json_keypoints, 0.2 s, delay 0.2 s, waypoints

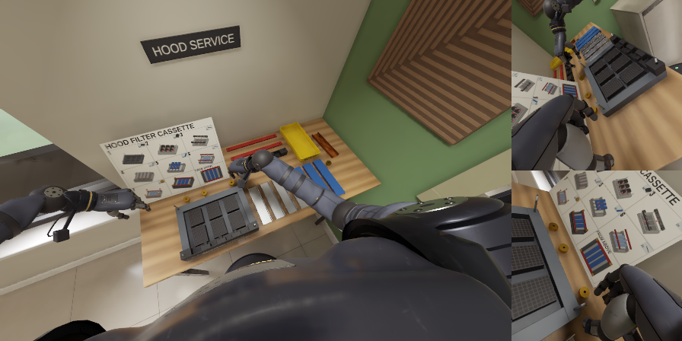R 488 -64 86, -3 2 -100, 76 65 -1, 23, tips 15 20 124, 15 73 125, 7 43 74, -10 40 66, -21 39 60. L 438 329 137, 0 0 -100, -7 100 0, 40, tips 15 -9 124, 15 -84 126, 6 -44 74, -10 -40 66, -21 -39 60. Base. Head -18 58. Camera 116 -21 747, 50 -16 -85, -31 -95 0
{"right": {"points": [491.0, -65.6, 206.2, 471.4, -77.6, 86.5, 504.4, -49.7, 86.1], "thumb": [15.2, 20.1, 124.2], "index": [15.4, 73.4, 125.2], "middle": [6.6, 43.4, 73.8], "ring": [-10.1, 40.3, 66.3], "little": [-21.0, 39.2, 59.9]}, "left": {"points": [438.1, 329.1, 257.1, 436.0, 358.7, 137.0, 440.5, 299.2, 137.1], "thumb": [15.1, -9.2, 124.3], "index": [14.8, -84.0, 125.7], "middle": [6.2, -43.7, 73.8], "ring": [-9.6, -40.0, 66.2], "little": [-21.0, -39.0, 59.6]}, "base": [0.0, 0.0, 0.000], "head": [-0.315, 1.013]}

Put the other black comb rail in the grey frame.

{"right": {"points": [544.7, -134.6, 192.6, 524.0, -142.1, 72.6, 564.0, -124.9, 72.6], "thumb": [15.2, 20.1, 124.3], "index": [14.8, 73.4, 125.7], "middle": [6.5, 44.0, 74.5], "ring": [-10.2, 40.8, 65.6], "little": [-21.3, 39.4, 59.6]}, "left": {"points": [437.1, 327.4, 257.3, 436.3, 358.0, 137.5, 440.6, 298.7, 137.1], "thumb": [15.0, -8.9, 124.3], "index": [14.8, -84.2, 125.7], "middle": [6.3, -43.5, 73.4], "ring": [-9.7, -40.0, 65.8], "little": [-21.0, -38.6, 60.0]}, "base": [0.0, 0.0, -0.001], "head": [-0.318, 1.011]}
